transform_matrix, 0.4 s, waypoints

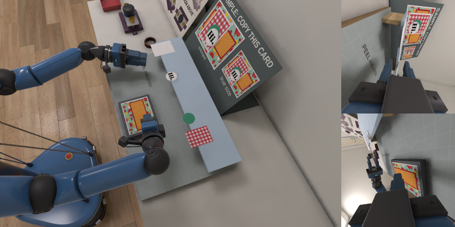R 604 -63 943, 9 84 -53, -6 -52 -85, 0. L 661 191 956, 92 -37 -14, 12 -7 99, 32. Base. Camera 561 -385 1630, 17 41 -90, 95 -32 3
right matrix: 0.994 -0.056 0.092 0.604 -0.108 -0.524 0.845 -0.063 0.001 -0.850 -0.527 0.943; gripper: 0.000
left matrix: 0.376 0.120 0.919 0.661 0.926 -0.072 -0.370 0.191 0.022 0.990 -0.138 0.956; gripper: 0.032
base: 0.000 0.000 0.000

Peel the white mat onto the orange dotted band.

right matrix: 0.997 -0.041 0.069 0.606 -0.080 -0.526 0.846 -0.067 0.002 -0.849 -0.528 0.945
left matrix: 0.027 0.110 0.994 0.686 1.000 -0.004 -0.027 0.227 0.001 0.994 -0.110 0.959
